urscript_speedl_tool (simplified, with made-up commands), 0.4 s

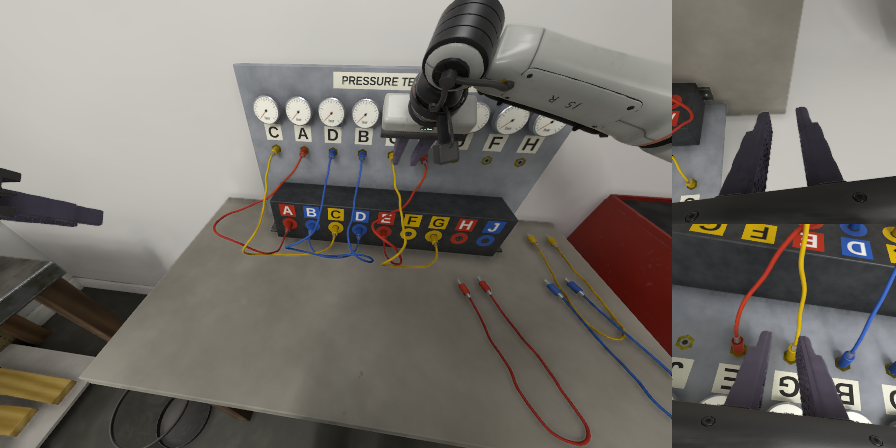R 149 217 453, 9 77 63, -99 0 13, 26. L -394 223 262, -4 77 64, -100 0 -6, 26. Base. Head -4 42. Camera 486, 0 67 74, 100 0 0

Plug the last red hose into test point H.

right: speedl(in_tool([0.175, -0.141, -0.051, -0.07, 0.00, -0.08]), a=5)
right: rq_move(202)
left: speedl(in_tool([0.000, 0.000, 0.000, 0.00, 0.00, 0.00]), a=5)
left: rq_move(203)
set_base([0.000, 0.000, 0.000])
set_head([0.00, 0.00])
